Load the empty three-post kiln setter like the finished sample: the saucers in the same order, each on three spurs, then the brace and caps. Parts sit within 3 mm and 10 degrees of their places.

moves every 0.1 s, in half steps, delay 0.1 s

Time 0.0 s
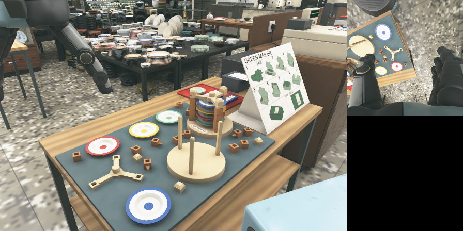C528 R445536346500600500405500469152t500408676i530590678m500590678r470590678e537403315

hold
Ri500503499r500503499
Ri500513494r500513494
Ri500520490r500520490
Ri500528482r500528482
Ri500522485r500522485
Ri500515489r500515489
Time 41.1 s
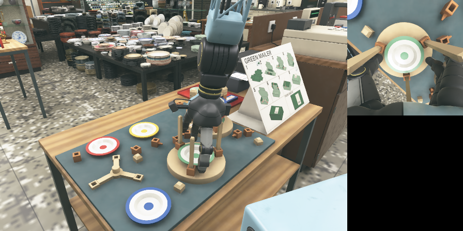C528 R518599392488599503494496600119t500427676i530610668m500569678r470610669e543422354

R492410552502484496500t500497500i500515489m500494500r500515488
R485410581504474492500t500502500m500489500
R484430605506466490500t500507500m500488500
R480450617506462490500t500510500m500489500
R482486611504464490500t500511500m500489500
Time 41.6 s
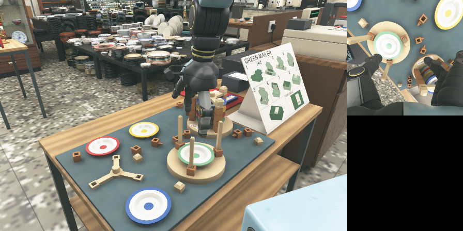C528 R515580412493600504471494595106t500429676i530625657m500559678r470624657e539417345

R485530595504470492500t500510500m500489500
R488566566504480494500t500509500m500488500
R491582538504488496500t500508499m500488500
R497576518504494498500t500509500m500488500
R500558506t500509500m500488500
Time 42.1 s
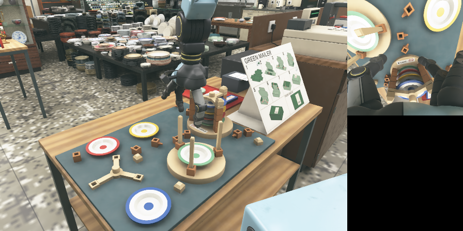C528 R512592428498600505455495589080t500440676i530625657m500543678r470625657e534428357

R500538502t500510500m500488500
R500522500t500510500m500495500
R500514500t500511500m500495500
R502508500t500511500
Rt500512500
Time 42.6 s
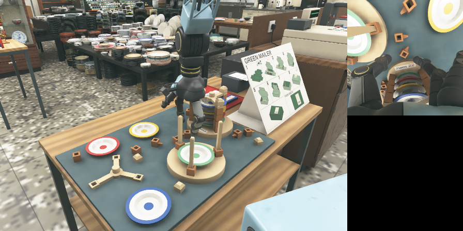C528 R512600428498600506455494589053t500455676i530625657m500531678r470625657e532435362

R500502498t500512500
Rt500502499i500499501m500496499r500499501
Rt500504499i500497503m500491498r500495504
Rt500502500i500500499m500501500r500501500
R500500500t500502500i500500499m500501500r500501499
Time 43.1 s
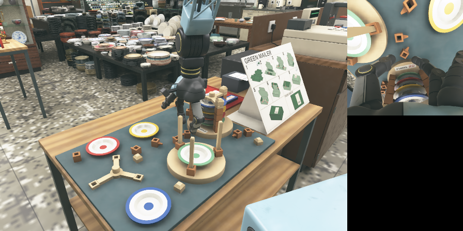C528 R512600428498600506455493589038t500464676i530623659m500525677r470622659e532435362

R500508500t500506499i500499500m500496499r500498502
R500520500t500501500i500502499m500499501r500501499
R500530500t500504500m500496501
R500534500t500506500m500495501
R500532500t500509500m500496500r500501499
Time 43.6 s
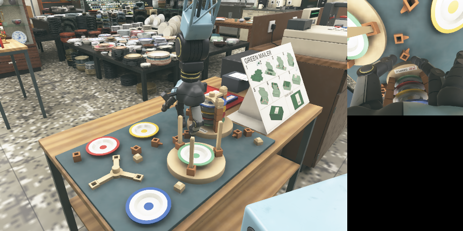C528 R512604428498600506455494589034t500467675i530625657m500525678r470624657e531437364

R500524500t500511500m500495500
R500514498t500510500m500495500
Rt500502499i500499501m500493498r500499501
Rt500505498i500496503m500485495r500495505
Rt500509495i500492507m500477490r500493506
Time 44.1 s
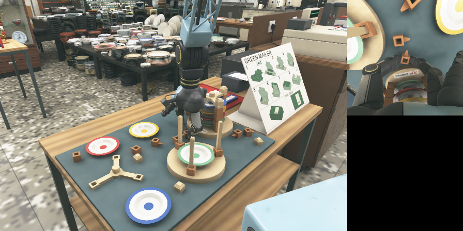C528 R512608428498600506455493589019t500476675i530624658m500518678r470624658e531440367

Rt500511495m500480491r500493506
Rt500514495i500492506m500480492r500492506
R498492502i500492506r500492506
R490486508i500492506r500492506
R471488521t500513496i500492505r500492505
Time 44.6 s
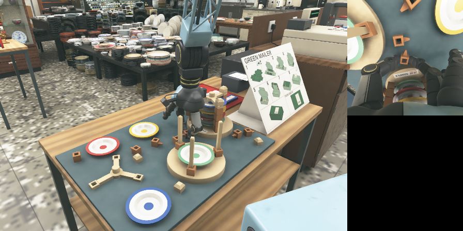C528 R511607429498600506455493589017t500477675i530612667m500517677r470612667e531440366

R455496532i500493505r500492505
R453500534i500497502r500493504
R463500527i500496502r500492504
R479506517i500501499
R490510508r500494503
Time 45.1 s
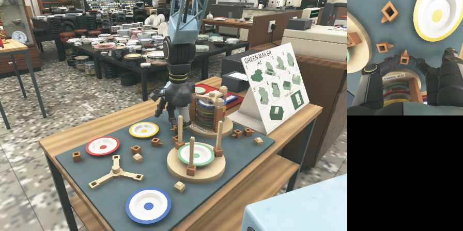C528 R502607435498600506455494589017t500477675i530602674m500517677r470601674e525444367

R498510504r500494503
R500506500t500510497i500504497m500484494r500496502
Rt500503499i500501500m500495498r500501500
Rt500499500i500499501m500501500r500504498
hold
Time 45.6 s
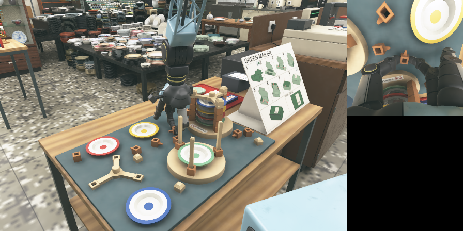C528 R502608436498600506455493589018t500476675i530602674m500518678r470597675e525446368

Rt500499500
Rt500499500m500500499
Rt500496500i500504497m500504500r500505497
Rt500492500i500510493m500510500r500511494
Rt500491500i500516489m500511500r500516490
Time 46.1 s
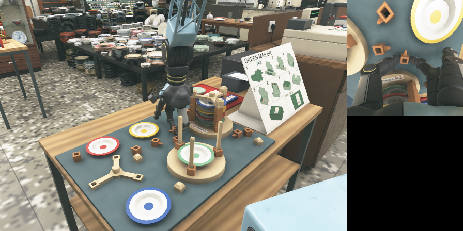C528 R502608436498600506455493589024t500474675i530603673m500521678r470602673e525446368

Rt500494500i500517488m500507500r500516489
Rt500498500i500513490r500513490
Rt500501500i500507494r500509492
Ri500505496r500506495
Ri500504496
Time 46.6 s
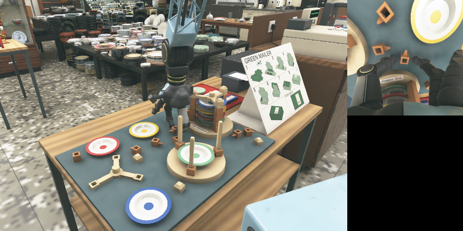C528 R502608436498600506455493589038t500468675i530621660m500529678r470622659e525446368

hold
hold
R502488500
R502478500500502500500
R500468500500510500500
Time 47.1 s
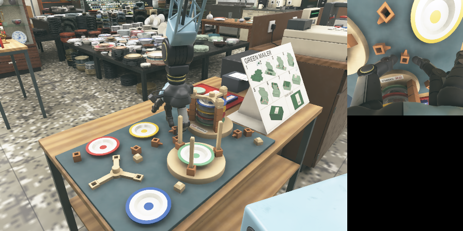C528 R502606436498600506455493589038t500468675i530624657m500529678r470624657e525444367

R498466498500516500500m500499500
R498470498500516500500
R500480498498512500500t500504500i500498502m500494499r500498502
R500490500498508500500t500500501i500501500m500499500r500501500
R500494502500506500500
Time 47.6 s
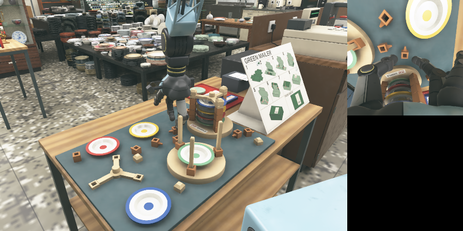C528 R502600435498600506465494594033t500470675i530624657m500526677r470624658e525441363

R500496500t500505499i500497503m500492498r500499501
Rt500502500i500499500m500501501r500500499
Rt500504499i500500499m500497499r500500499
Rt500499500i500503497m500504501r500502498
Rr500505496
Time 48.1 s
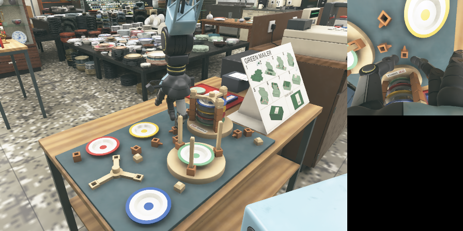C528 R502600435498600506466494594029t500472675i530620661m500524677r470620661e524440363

R500504500500498500500m500503501r500505496
R502514500
R502524500500496500500t500503500i500503497m500497500
R502532502t500507500m500493500
R500534500t500510500m500490500r500501499
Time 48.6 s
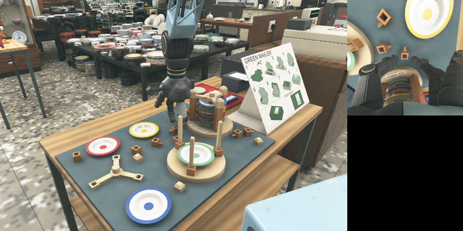C528 R502603436498600506465494593031t500472675i530622660m500525678r470624658e524442364

R500530500t500502500i500503497m500497499r500501499
R500518500t500506498i500501499m500490496r500498501
R500508500t500510496i500497502m500483493r500495504
R500504498t500514495i500494505m500480492r500492507
Ri500493505m500481493r500493505
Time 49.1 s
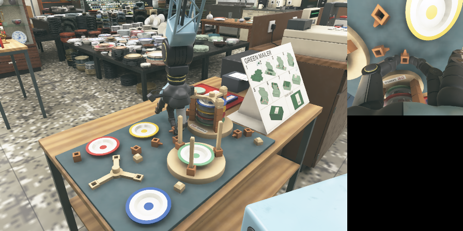C528 R502608436498600506464494593017t500478675i530615665m500518676r470616665e523446367

R500492498i500495504r500494504
R500478498i500496503r500495503
R500450496500492500500i500494504r500492505e505466476
R502418492500482500500i500497502r500492505
R501402484498468498500r500492504
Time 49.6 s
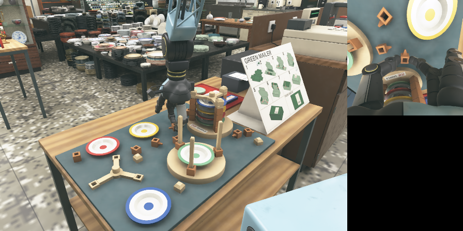C528 R502599435498600506459494591016t500478675i530607671m500518677r470606671e525439363

R505408474498452498500i500499501r500495503
R505430466498440498500i500498501r500496502
R503448464498434498500r500495502
R505460464498434498500i500499500r500497501
R503466464498434498500i500498501r500497501
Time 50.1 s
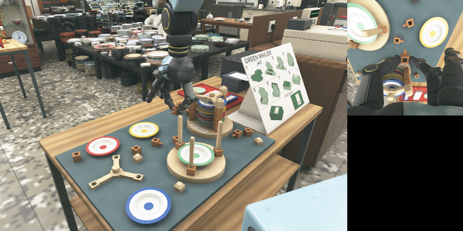C528 R503582427497600504420495560016t500478675i530605672m500518677r470597675e536426355

R505468464498436498500i500496502r500497501
R505470464498436498500
R503470464498434500500
R505470464498434500500i500496502
R505468464498434500500
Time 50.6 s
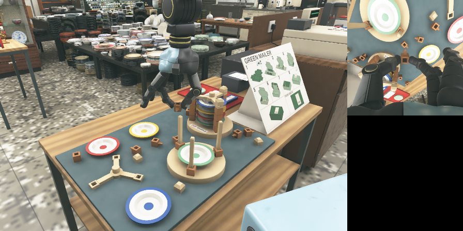C528 R504575417496600502400496507016t500478675i530601674m500518677r470595676e547419352

R505470462498434500500
R503470464498434502500i500497501
R505472464498436502500
R505480466498440502500
R503490468498444502500i500497501m500482493
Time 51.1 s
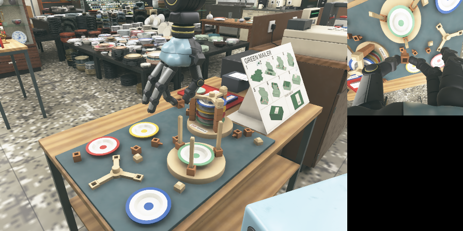C528 R505568409496600499410496457016t500478675i530597675m500518677r470595676e555414349

R503502474498456502500e514498499
R501512484500470500500e504502504
R500518490500484500500e498508510
R500518496e498508512
R502514500e496508508
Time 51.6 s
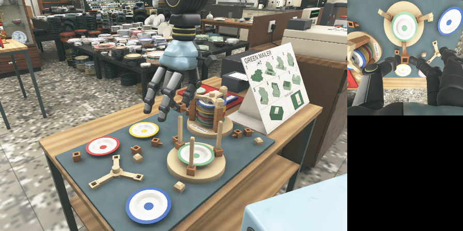C528 R505570404496600498426495432016t500478675i530595676m500518677r470595676e559414349

R500510500
R500506500500500500500
hold
hold
hold
R498506500
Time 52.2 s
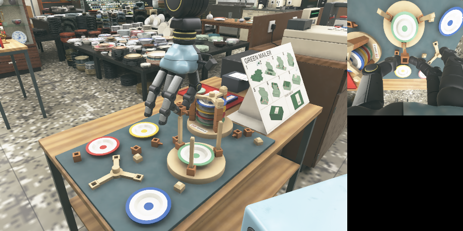C528 R505572404496600497426495433016t500478675i530595676m500518677r470595676e558415350

R498516500
R498528500
R500540500
R502560500
R502580500t500510497m500486496
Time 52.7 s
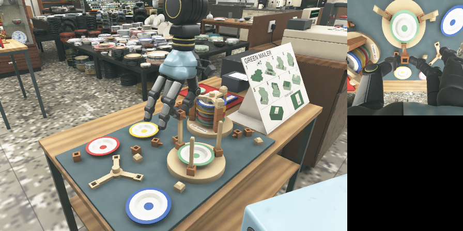C528 R505577404496600497426495433016t500478675i530595676m500518677r470595676e556417353

R500588500t500503499m500495499
R500582500t500499500m500500499
R500558500m500500499
R500534500t500499500m500500499
R500512500t500499500m500501500
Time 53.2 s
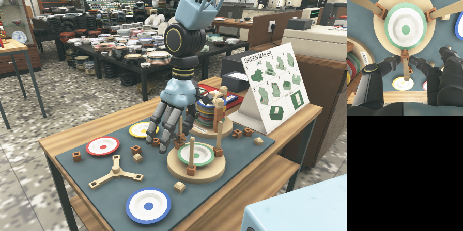C528 R505596404496600497426495433020t500477675i530594676m500520677r470595676e550428364

R500504498t500497500m500503500
Rt500496500m500504500
Rm500503500
Ri500514492m500503500r500514493
R500490500t500498500i500520489m500502501r500517491
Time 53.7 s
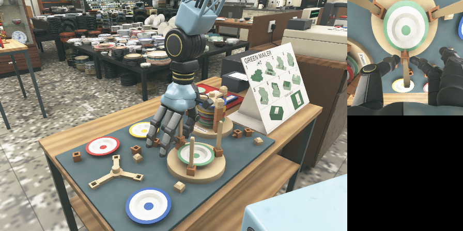C528 R505598404496600497426495433026t500474675i530594676m500523677r470595676e550429365

R500474500i500522487m500502501r500517490
R500444500i500517488m500502501r500516489
R502408500i500512491r500514489
R494390500t500499500
R482394501498498500500i500504496m500501500r500506495
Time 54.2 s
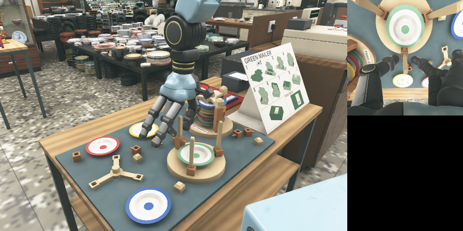C528 R505588404496600498426495433031t500472675i530620661m500526678r470618662e553423359

R460432501498494500500i500501499
R440484502498490500500r500502499e470506499
R418538501500486500500e441538528
R402576502500486500500i500504496
R400590502500486500500
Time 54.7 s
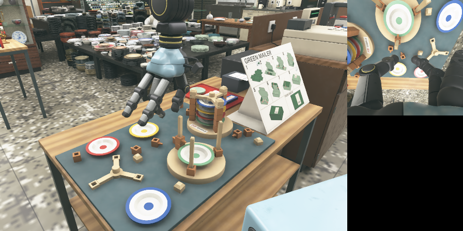C528 R494576404495600497431495428032t500471675i530622660m500527678r470625657e551420354

R408590501500486500500
R424578501502488500500i500504496
R444560502502490502500i500503497
R464540501502494502500
R482524501
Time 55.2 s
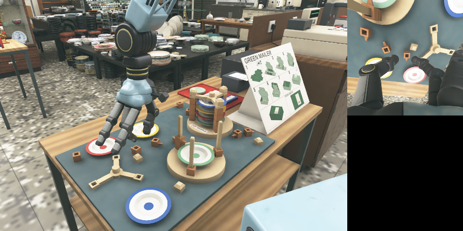C528 R472597405497600496439495421032t500471675i530621660m500527678r470625657e533439366

R490516498
R496510500i500503497
hold
R500502502
Ri500503497
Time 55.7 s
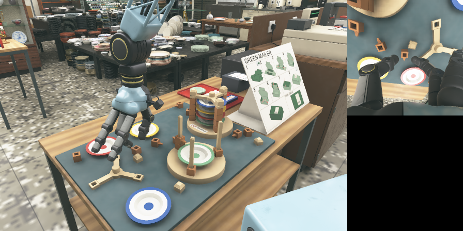C528 R470600405496600497440495420032t500471675i530620661m500527678r470625657e531440367

hold
Ri500503497
Ri500503497
R500508500i500506494
R500518500t500501500m500498500
R500528500t500504500m500495500
R500532500t500508500m500492500
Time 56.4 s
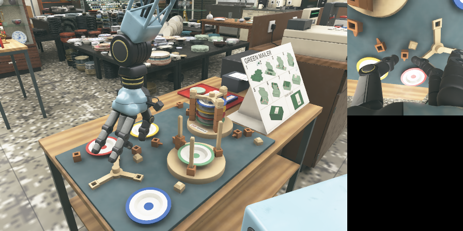C528 R470602405496600497440495420032t500471675i530618662m500526678r470625657e530442368

R502532498t500509500m500495500
R500524500t500504500m500495500
R500512500t500504500m500496500
Rt500503499i500505496m500492497r500499501
Rt500508497i500501499m500484494r500495504
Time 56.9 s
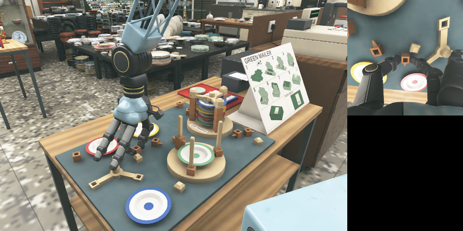C528 R470608405496600497440495420019t500478676i530619662m500521679r470625657e528446370

Rt500512495i500497503m500478490r500492507
R500486500i500493506r500492507
R502462500t500513495i500493506m500478491r500492506
R506424498500498500500i500493505r500492506
R516396497500494500500r500493505
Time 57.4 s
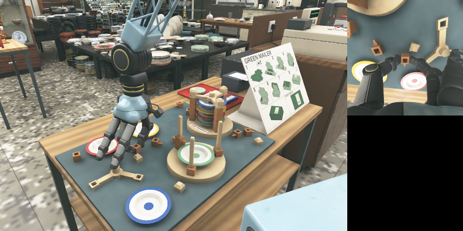C528 R470605405496600497440495420016t500479675i530614666m500518677r470616664e530444369

R534378497500488500500i500495503r500492505
R554378492500480500500
R582394489500468500500i500495503r500494503
R605418484498460498500i500495503r500494503e593432459
R625448481498452498500i500495503r500494503
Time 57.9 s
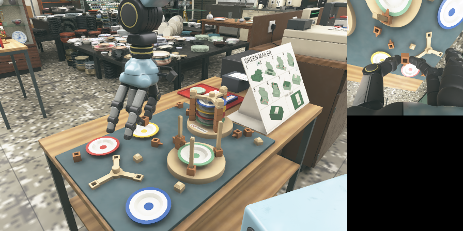C528 R480578403496600497452496413016t500479675i530606671m500518677r470605671e546425358

R635472481498448498500r500494503
R639488479498446498500r500494503
R639496481498446498500
R629498481498450498500i500499500r500496502
R613500484498458498500
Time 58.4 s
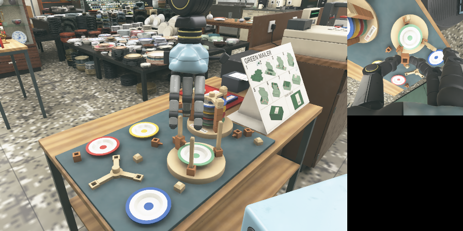C528 R516570398499600496499496400016t500479675i530602674m500518677r470597676e574413350

R586500489500468500500
R556502490500478500500i500497501r500499500
R534504493498486498500
R518504497i500496502
R508506500i500496502
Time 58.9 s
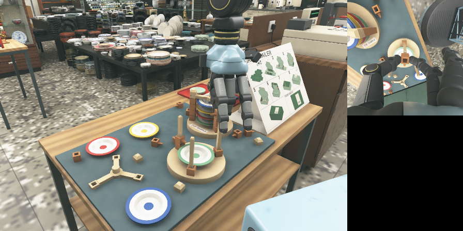C528 R533571395501600495521495402016t500479675i530598675m500518677r470594676e583411347

R502506500500500500500
hold
hold
hold
R498506500
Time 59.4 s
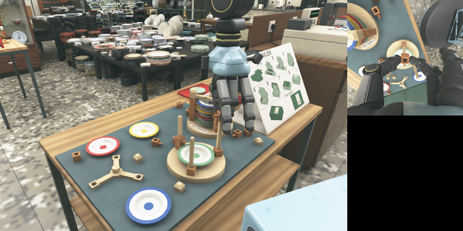C528 R534572395501600495521495402016t500479675i530595676m500518677r470594676e583411348

R498516500
R498528500
R500540500
R502560500
R500580500t500510496m500484494
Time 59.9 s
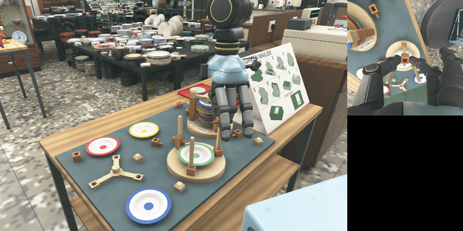C528 R533580395501600495521495402016t500479675i530595676m500518677r470594676e581416354

R500588500t500503499m500494498
R500580500502498500500t500499500m500501500
R500558498
R500534498t500499500
R500514500t500499500m500500499
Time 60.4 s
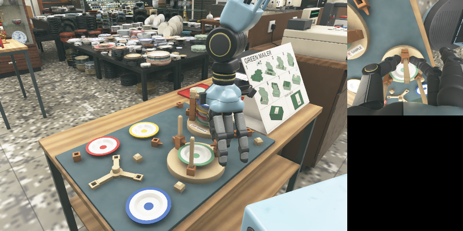C528 R533597395501600495522495403020t500478675i530595676m500521678r470594676e575425365

Rt500497500m500502500
Rt500494500i500510495m500506500r500510495
Rt500494500i500517491m500506500r500519489
Rt500496500i500521487r500520489
R500492500i500519487m500502500r500519487
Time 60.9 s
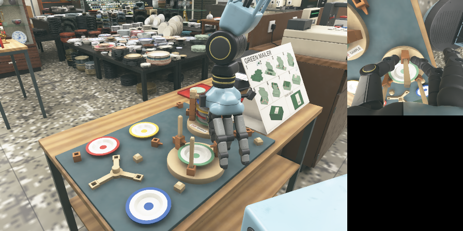C528 R533598395501600496522496403031t500472675i530609669m500526678r470610668e574426366

R500478500r500513491
R498448500500502500500i500509493r500509493
R498416502500504500500e526450447
R490392508498510500500i500503497r500502498e526442433
R481382515498522498500r500501499e519444429
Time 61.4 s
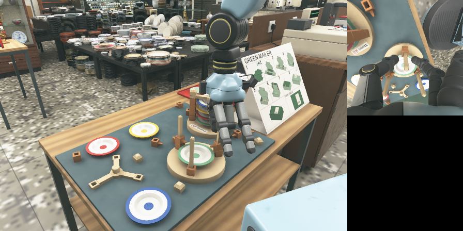C528 R533586396501600496520496402032t500471675i530623659m500527678r470624658e577420359

R467392525496534498500r500502498e504460442
R455414536496548496500i500504497e485476467
R448448542496558496500r500503497
R442478546496562494500i500503497
R442500546496564494500i500501499
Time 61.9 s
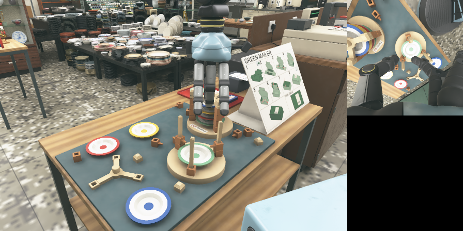C528 R522564404501600493478493403032t500471675i530625657m500527678r470622659e574412349

R440512546496564492500
R442528546498564492500
R442546546498562492500
R448574542498556494500
R457602534498546494500
